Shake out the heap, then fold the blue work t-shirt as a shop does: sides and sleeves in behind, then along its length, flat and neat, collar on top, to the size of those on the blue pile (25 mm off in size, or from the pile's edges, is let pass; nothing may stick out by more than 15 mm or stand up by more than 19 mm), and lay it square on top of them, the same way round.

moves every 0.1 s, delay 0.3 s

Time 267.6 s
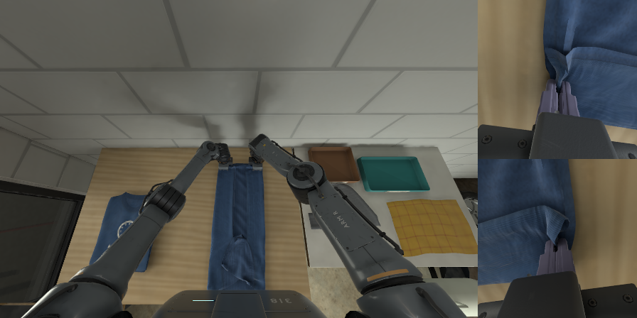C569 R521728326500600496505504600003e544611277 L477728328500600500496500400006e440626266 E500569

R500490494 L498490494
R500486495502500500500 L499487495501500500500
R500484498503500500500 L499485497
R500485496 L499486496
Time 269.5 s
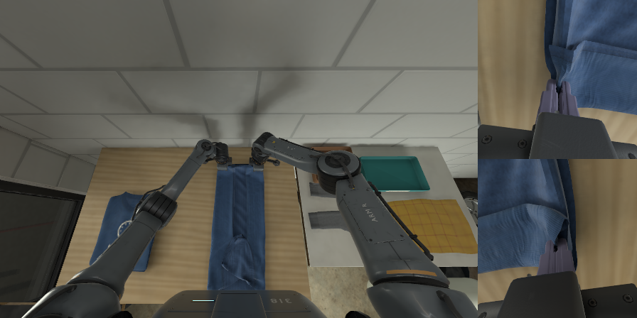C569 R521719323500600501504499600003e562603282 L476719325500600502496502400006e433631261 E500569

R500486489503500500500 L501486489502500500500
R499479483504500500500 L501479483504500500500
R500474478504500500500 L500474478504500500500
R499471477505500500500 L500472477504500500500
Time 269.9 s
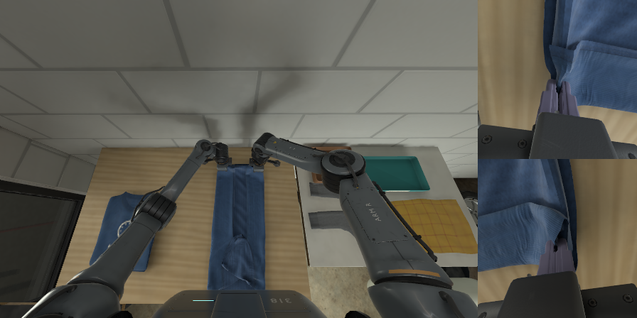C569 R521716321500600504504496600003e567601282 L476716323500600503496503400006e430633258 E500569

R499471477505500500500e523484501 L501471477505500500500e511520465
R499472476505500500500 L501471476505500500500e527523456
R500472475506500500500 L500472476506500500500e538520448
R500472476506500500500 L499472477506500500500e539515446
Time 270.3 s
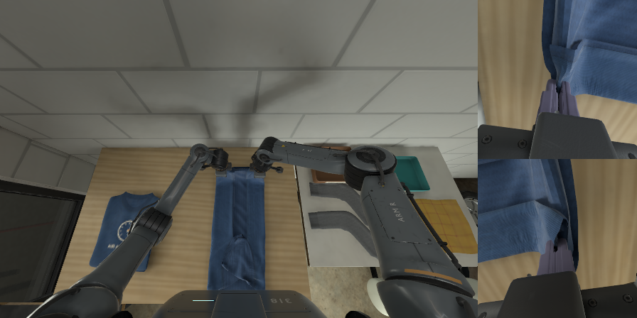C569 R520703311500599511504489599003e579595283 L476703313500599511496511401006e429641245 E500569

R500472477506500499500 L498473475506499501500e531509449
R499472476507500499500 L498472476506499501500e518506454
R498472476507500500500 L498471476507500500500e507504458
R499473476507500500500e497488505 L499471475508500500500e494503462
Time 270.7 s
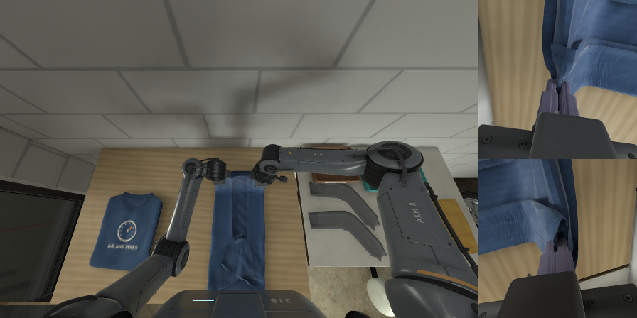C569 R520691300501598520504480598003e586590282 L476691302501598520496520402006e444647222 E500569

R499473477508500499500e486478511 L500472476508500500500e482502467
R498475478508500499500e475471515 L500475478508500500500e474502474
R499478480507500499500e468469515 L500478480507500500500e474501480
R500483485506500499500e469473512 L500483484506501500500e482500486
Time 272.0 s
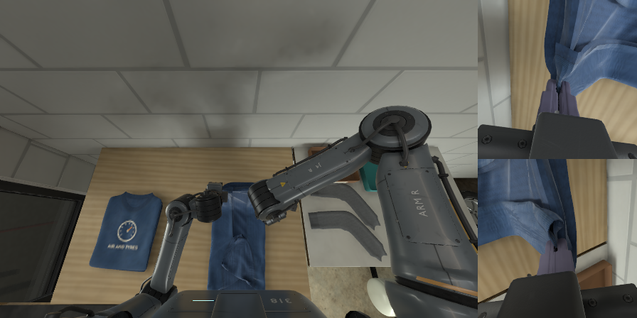C569 R519670282501591541503459591003e571570290 L475670284502592540496540408006e434649198 E500569

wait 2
B497500500
B487500500
B474501500
B461501500
B450502500
B443502500
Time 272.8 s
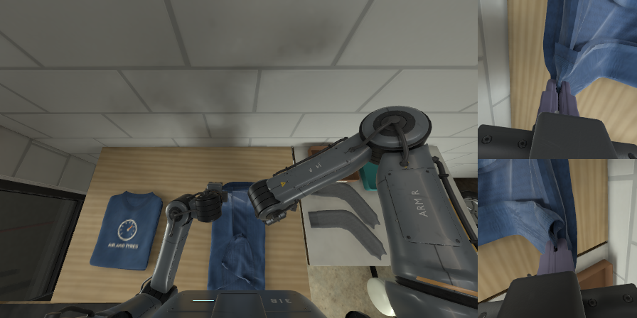C568 R519670282501591541503459591003e571570290 L475670284502592540496540408006e434649198 E500569

B440502500
L500500500501500500500 B440502500
R500500500 L500499500 B443502500
B450501500
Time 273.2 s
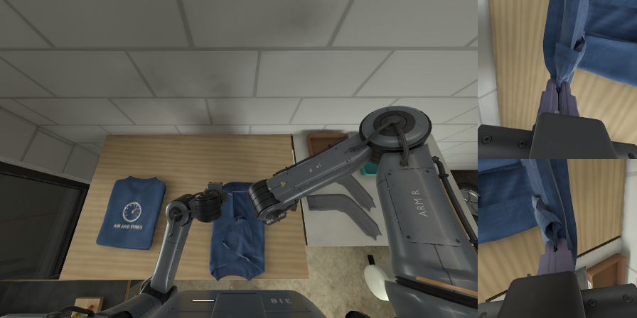C569 R519670282501591541503459591003e571570290 L475670284502592540496540408006e434649198 E500569

B459501500
B471501500
B484501500
hold
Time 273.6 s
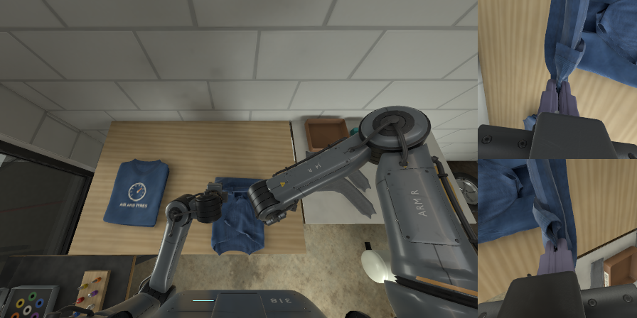C569 R519670282501591541503459591003e570570290 L475670284502591541496541409006e433649198 E500569

hold
hold
hold
hold
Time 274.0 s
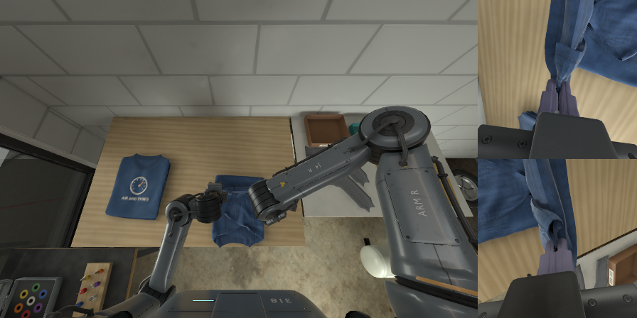C569 R519670282501591541503459591003e571570290 L475670284502591541496541409006e433649198 E500569

hold
R499506495e490499502 L500506495
R499512488e479498503 L500513489
R498518483e476509502 L499518483e454497508
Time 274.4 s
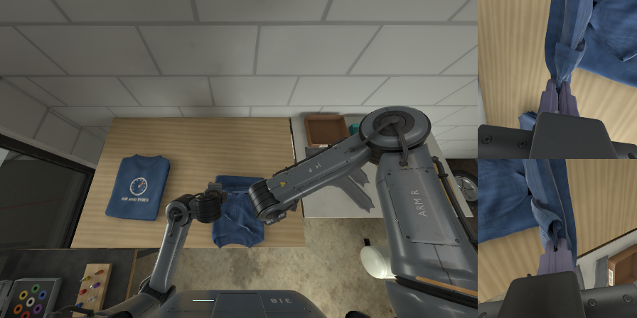C569 R519670282501591541503459591003e571570290 L475670284502591541496541409006e433649198 E500569

R498523480500501500500 L499522480e443493516
R498526478 L499526478e444489527
R499525478 L501526478500501499500e449484540
R500525480 L501526479e452479552
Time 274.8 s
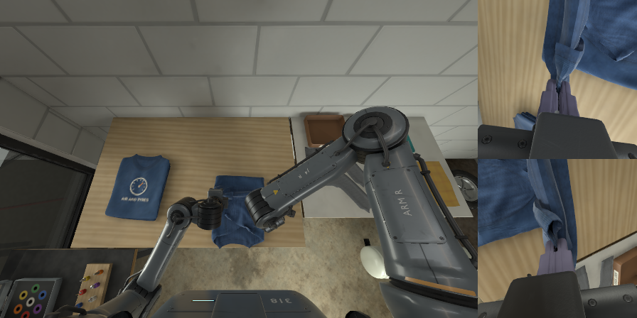C569 R519678275501591541504459591003e562574291 L475677277501591541496541409006e415647203 E500569

R499524481501500499500 L500525480500500499500e461474560
R499523482 L500525481e475472564
R500522482 L500524482e490472563
R500523482 L500524482
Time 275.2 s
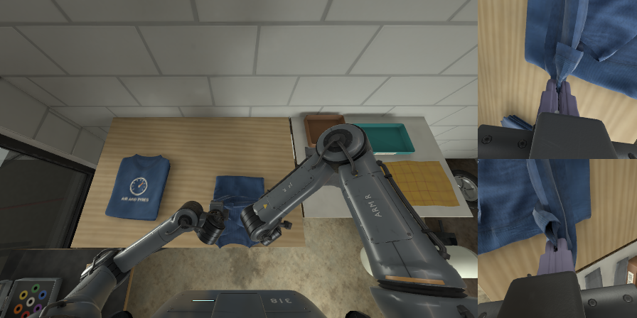C569 R518689266502591541504459591003e553587289 L475689268502591542496542409006e395638225 E500569

R500524481501500501500 L500525481
R499525480 L500526480
R500526480e497529485 L499527479500500500500
R500525480 L499526479
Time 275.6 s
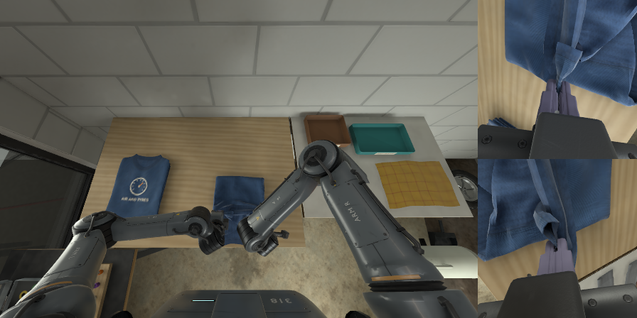C569 R518699258502591542504458591003e548598284 L474699260502591542496542409006e395626252 E500569

R500523480 L499523480
R499519484e502522486 L499520483
R499515488e507518488 L499515487
R501510492e506512492 L500510492
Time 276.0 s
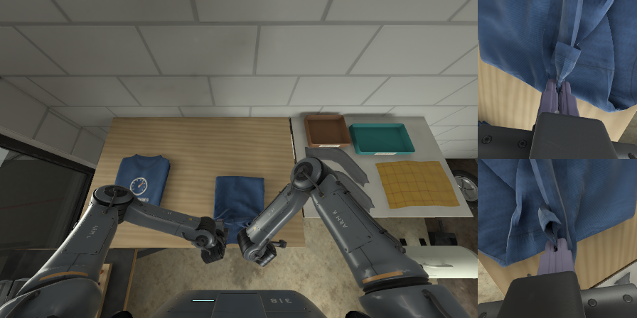C569 R517711249502591542504458591003e546610278 L474710251502591542497543410006e406620266 E500569

Re503505496
L500501499
hold
R500500500
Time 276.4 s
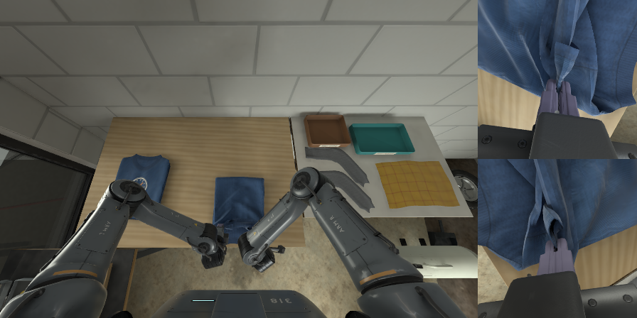C569 R517715245502591542504458591003e548615274 L473715247502591542496542409006e411620268 E500569

hold
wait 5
R500504498 L500503497
R500507495e505508494 L500506495
R500511492e510512491 L500510492
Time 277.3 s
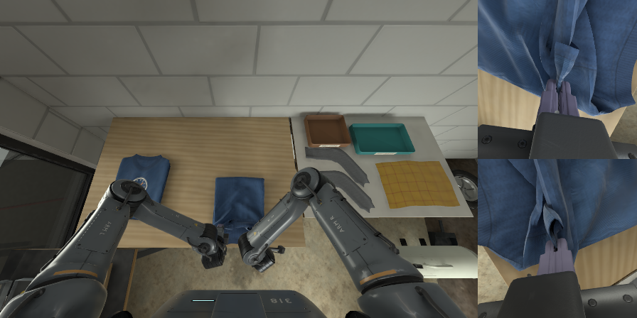C569 R517715245502591542504458591003e548615274 L473715247502591542496542409006e411620268 E500569

R500513490e510513489 L500513490
R500514490e507512489 L500514489
R500513490e506510491 L500513490500500501500
R500510492e505508493 L500510492
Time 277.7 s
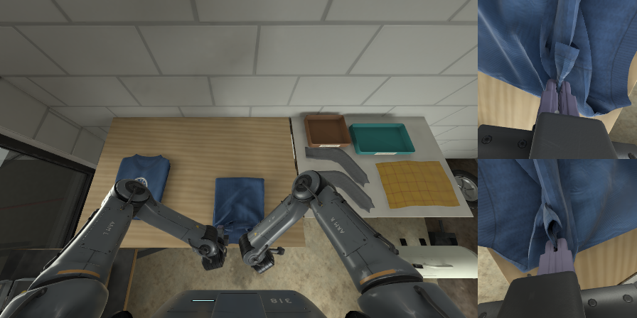C569 R517719243502591542504458590003e551620271 L473719245502591542497542410006e416621269 E500569

R500507495e503505495 L499507495
R500504497e501502497 L499504497
Re500500499 L500501499
hold
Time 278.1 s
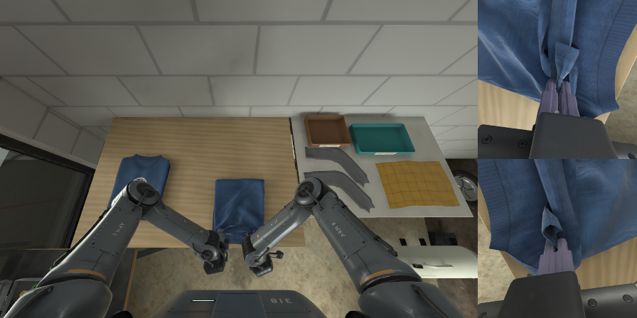C569 R517724239502591542504458590003e553623268 L473724241501591543496543410006e420624267 E500569

R499500500500500499500
hold
hold
hold
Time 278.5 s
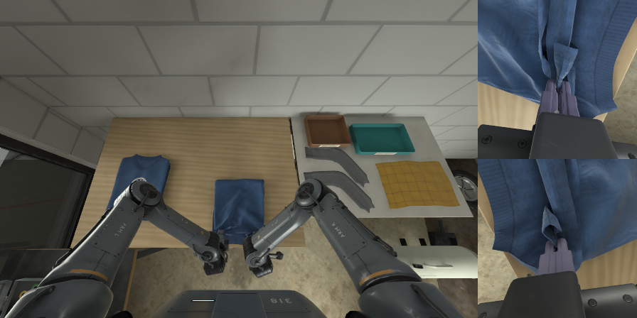C569 R517725239502591542504458590003e554624267 L473724240501590543496543410006e421624267 E500569

R500500500
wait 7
R500500500500500500515 L500500500500500500512
hold
hold
hold
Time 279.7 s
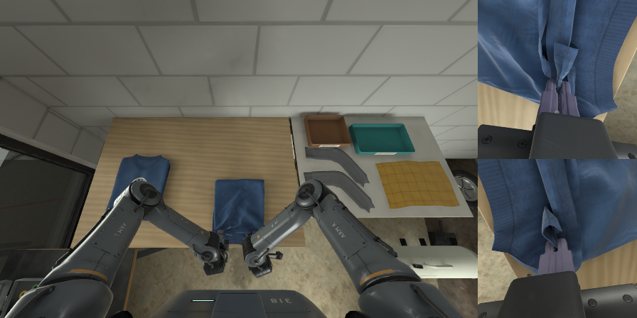C569 R517725239503591542504458590003e554624267 L473724240501590543496543410006e421624267 E500569

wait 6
R500499500
hold
hold
hold
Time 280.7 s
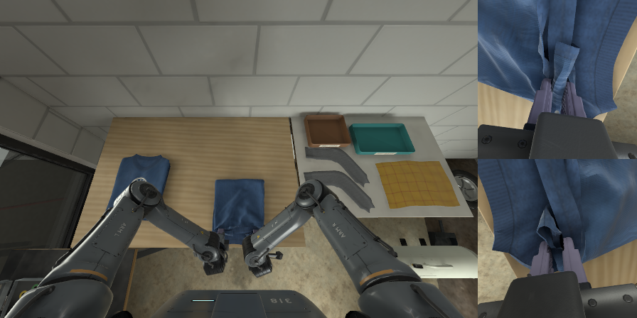C569 R517724239503591542504458590018e554624267 L473724240501590543496543410018e421624267 E500569

R500494497498500501500e509498502 L500494497498500500500
R500487495496500501500e521499501 L500487495495500499500
R501481499493500501500e529495502 L499482497493500499500
R501478505491500501497e531489508 L499480503491500500497
R503481514490500500500e525479516 L498483511490500501496
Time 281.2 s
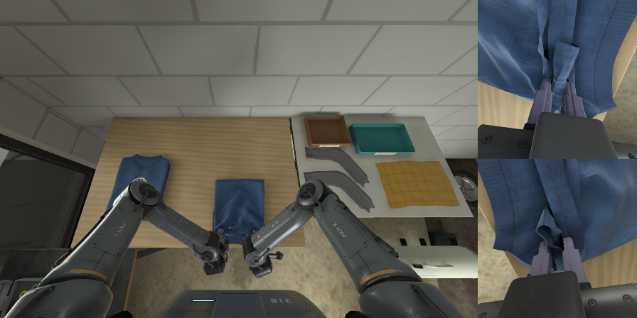C569 R517722238502591540504460591018e559624267 L473722239501591540496540409018e417623267 E500569

R503488519489500500492e523474518 L497488517490500501500
R503495524488500500500e530476512 L497495523488500500500e484496495
R504501526487500501489e531480507 L497502525487500500500
R504505527486500501500 L497506526487500501500
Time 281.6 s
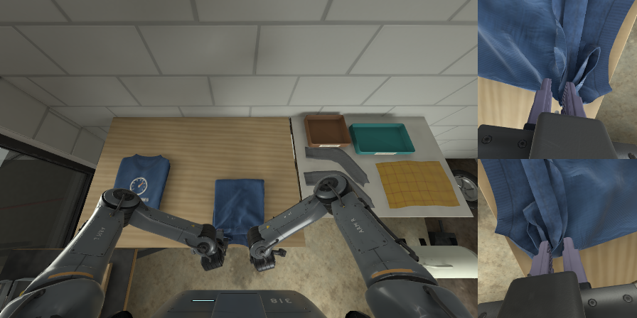C569 R518714241501596527504473596018e571616273 L472715242501596527496527404018e402624259 E500569

R503506524486499501495 L497507522487500501486
R502509517489500501500 L498509517488500500500
R502512510492500500500 L499512511491500500500
R501514503494500500500 L499513505494500500500
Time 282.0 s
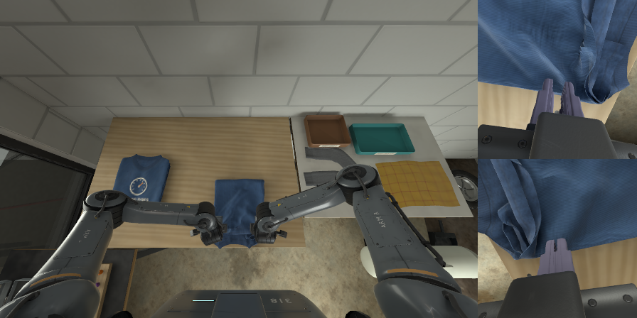C569 R519715253500600507504493600000e581608275 L471715253500600508496508400007e400621262 E500569

R501512501496500500500 L500512502497500500500
R501507501 L500507501
hold
R500501500 L500500500500500500500
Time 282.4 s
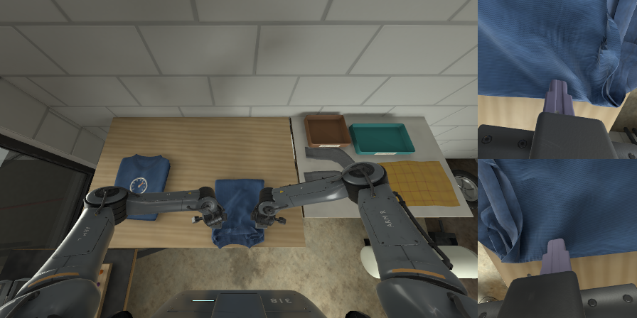C569 R520720256500600496504504600000e581609275 L471720257500600495496495400000e402621263 E500569

L500500500
hold
R496500498 L504501499
R491500497 L509501497
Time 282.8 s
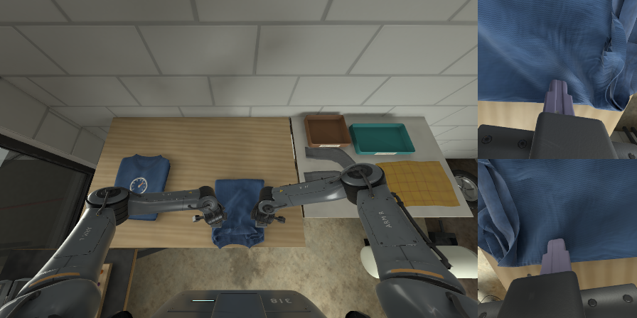C569 R520721257500600495504505600000e581609275 L471722257500600495496495400000e402621263 E500569

R488502496 L511502495
R486503495 L511504495
R489506495 L509506496
R493509497e491504499 L505509497
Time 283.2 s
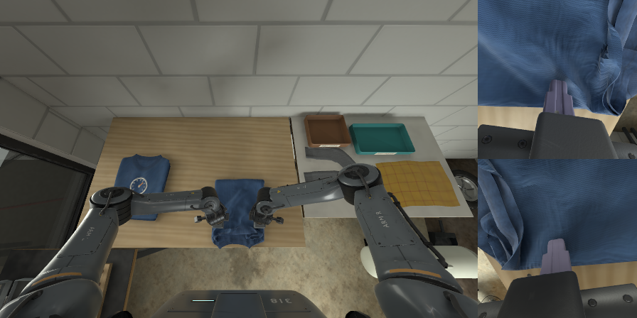C569 R517722256500600495504505600000e578610275 L474722256500600495496495400000e405622263 E500569

R497510498 L503509498
R498508499 L501508499
L500505499499500500500
R500501500
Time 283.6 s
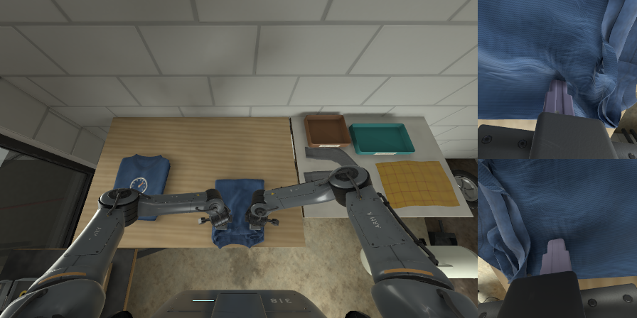C569 R513725254500600495504505600000e574613274 L477726255500600495496495400000e408625262 E500569

hold
hold
hold
hold
hold
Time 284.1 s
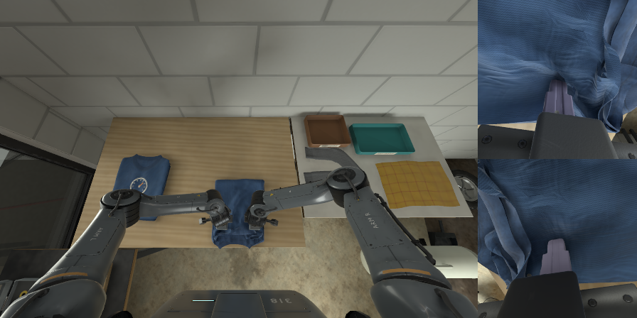C569 R513726254500600495504505600000e573614274 L477727255500600495496495400000e409625262 E500569

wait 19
R500501499500500500511 L500501499500500500511
hold
hold
R500501500
hold
L500501501
R500501500500500500508 L500501501500500500508
R500501498 L500501499
R500501497500500500508 L499501497500500500508
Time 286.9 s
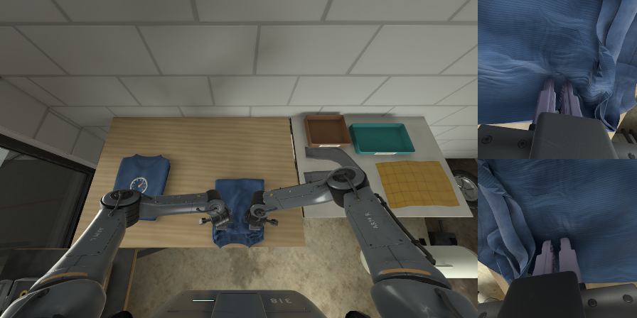C569 R513726254500600495504505600011e573614274 L477727254500600494496494400010e409625262 E500569

R501501495 L499501496
R501501495500501500508 L499501496500500500508
R500501494 L499501494
R500501495500500500508 L499501495500500500509
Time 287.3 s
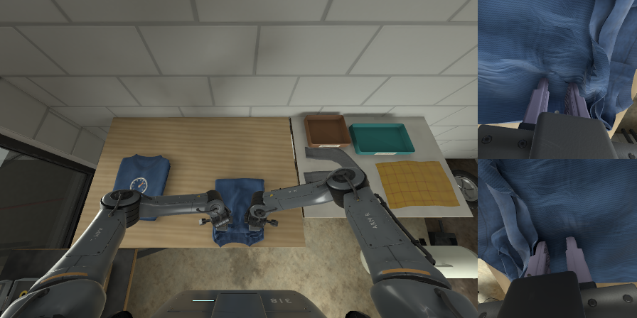C569 R513726253500600495504505600027e573614274 L477727253500600494495494400026e408625262 E500569

R500501494 L499501495
R500501495499500500508 L499501496500500501508e502500502
R500501494 L500501494e502500501
R501500495500500500508 L500501495500500500508e500500499
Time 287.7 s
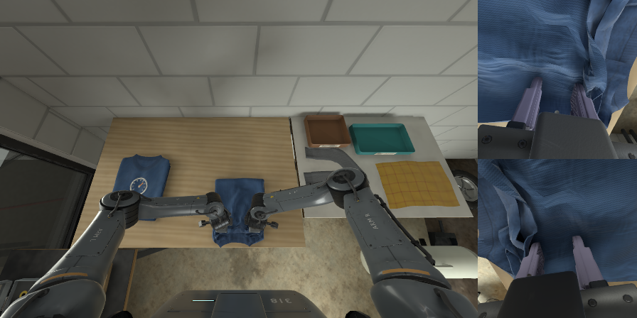C569 R513726251499600495505505600042e574615273 L477727251500600495495495400043e408625261 E500569

R500501494 L499501494
R500501495500500500508 L499501495499500500508
R500501494 L499501494
R500501495499500500508 L499501495500500500508
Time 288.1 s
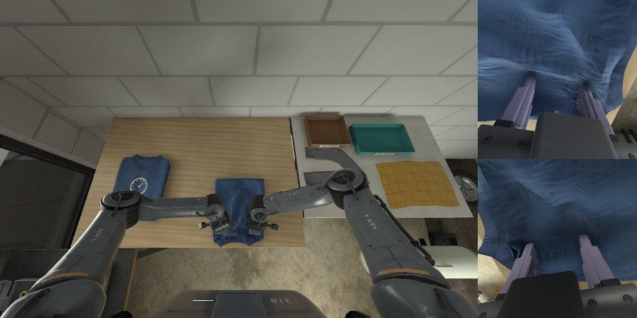C569 R513726249499600495505505600058e574615273 L477727249500600495495495400058e408626261 E500569

R500500494 L499501494
R500500495500500500508 L499501495499500500508
R500501494 L500501494
R500501495499500500508 L500501495499500500508
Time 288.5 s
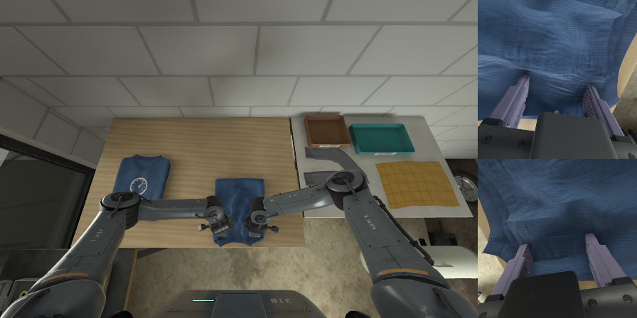C569 R513726247499600495505505600074e574616272 L476726248500600495495495400074e407626260 E500569

R500501495 L500501494
R500501495 L499501495
R500501494 L499501493499500501497
R500500494 L500501493
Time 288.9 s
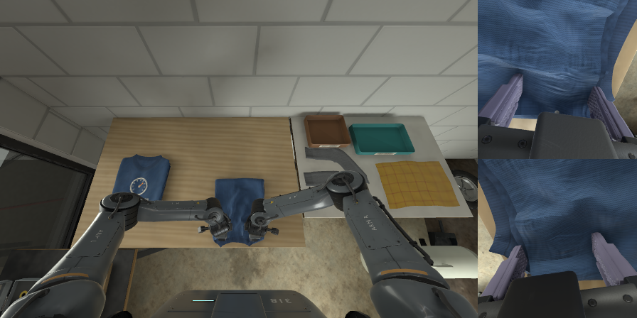C569 R513726245499600495505505600090e574616272 L476726246500600495495495400090e407626260 E500569

R500500496 L500501496499500500509
hold
hold
hold
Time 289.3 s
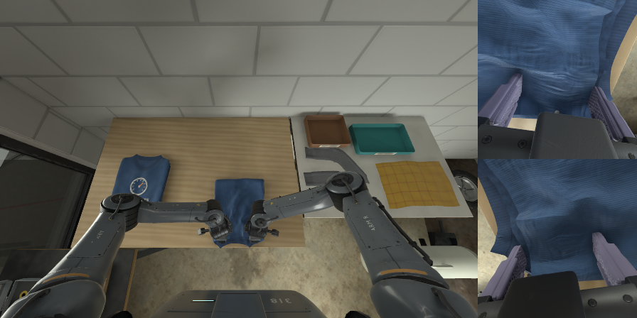C569 R513726244499600495505505600090e574617271 L476726244500600495496495400090e407627259 E500569

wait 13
R500501499
hold
R500502498
R500502496 L500502497
R500501494 L499502494
R500501492 L499501491
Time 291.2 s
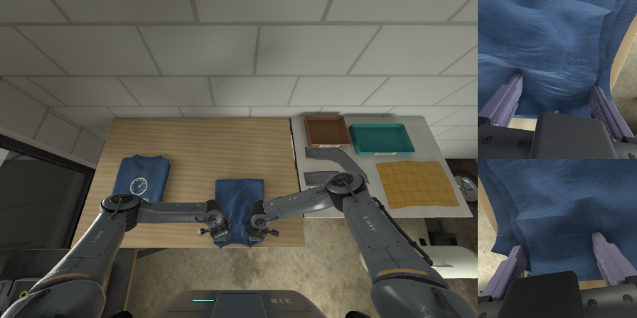C569 R513726243499600495505505600090e574617271 L476726244500600495495495400089e407627259 E500569

R499501490 L499501489
R499501489 L500502488
R500501488 L499502488
R500501487 L499501487
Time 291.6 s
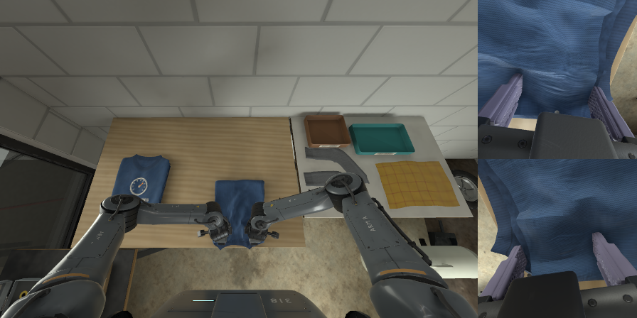C569 R513726241499600495505505600090e574618270 L476726241500600495495495400089e407628258 E500569

R500501487 L499501486
R500501487 L499501486
R500501487 L499501486
R500501487 L499502486
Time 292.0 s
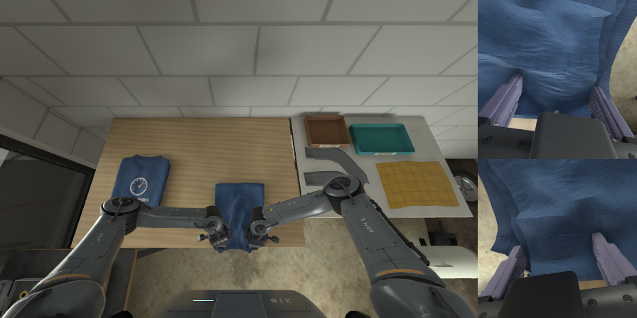C569 R512726236499600495505505600090e573620269 L476726237500600495495495400089e407629257 E500569

R500501488 L499501487
R501501489 L499501489
R501501491 L499501491
R501501493 L500501492
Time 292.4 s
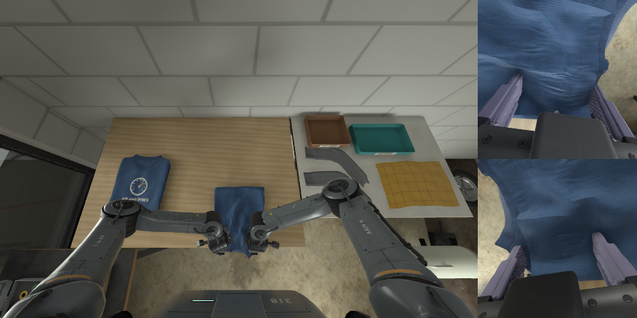C569 R512726231499600495505505600090e573622267 L476726232500600495495495400089e406630255 E500569

R500501495 L499502494
hold
R500501498 L499501498
hold
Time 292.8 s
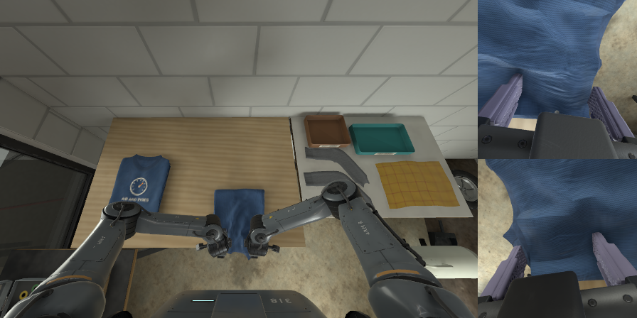C569 R512726229499600495505505600090e573623266 L476726229500600495495495400089e406631254 E500569

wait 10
R500500498 L499500498
R501494497500500500500 L499495497500500500500
R502487497501499499500 L498488496
R503481499502499499500 L497480497502499501500
R505476501504500500500 L495475501504499501500
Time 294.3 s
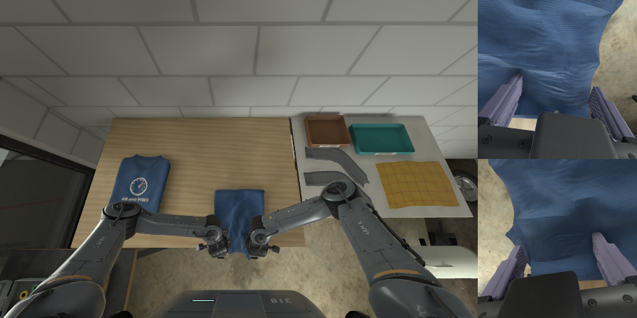C569 R512725228499600495505505600090e573623266 L476726229500600495495495400089e406630254 E500569

R509475504506500500500e503493506 L494475503506500500500
R511476506507499500500e502492507 L491476505507500500500
R514477508508499499500 L487476508508499500500
R517478509508499499500 L486478509508499500500e495491508
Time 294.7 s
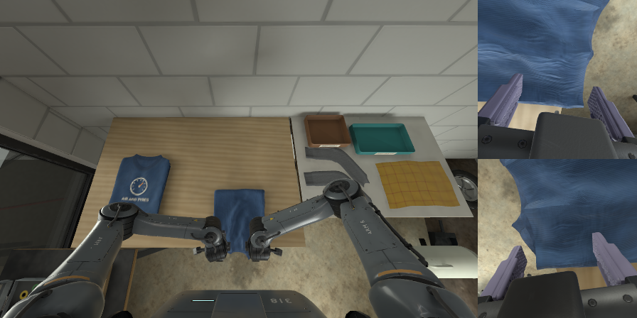C569 R514716228500600500504500600090e575620268 L474717228500600499496499400089e403630253 E500569

R514484508506499500500 L488484508506499500500e499490512
R511491507504500500500 L492490507504499500500e500492510
R505496503 L495495503
R501499500
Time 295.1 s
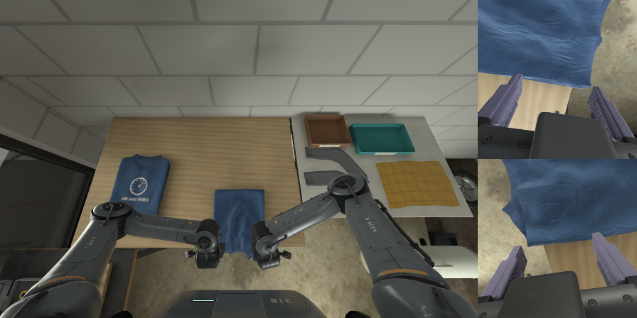C569 R521706231500599511502489599090e578617270 L469706231500599511497511401089e401626256 E500569

hold
hold
hold
B493500500
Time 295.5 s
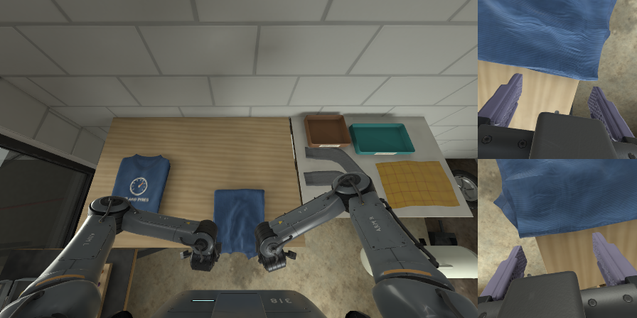C569 R523704232500599513502487599090e578616270 L467704233500599513498513401089e401625257 E500569

B481500500
L500501497 B467500500
B455501500
B446501500
